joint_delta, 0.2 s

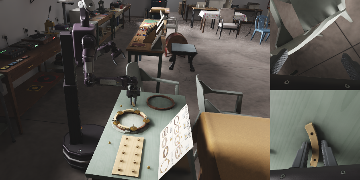R joints -5 -1 9 98 3 -93 69, 419 -286 15, 0 0 -100, 99 16 0, 26. L joints -21 -6 16 137 -2 -87 -79, 399 320 195, 46 13 -88, -78 -41 -47, 110. Torso joints 827. Base. Camera 62 -1893 973, 20 87 -45, 98 -21 3

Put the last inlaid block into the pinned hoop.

R502500500499500499500475 B500500500
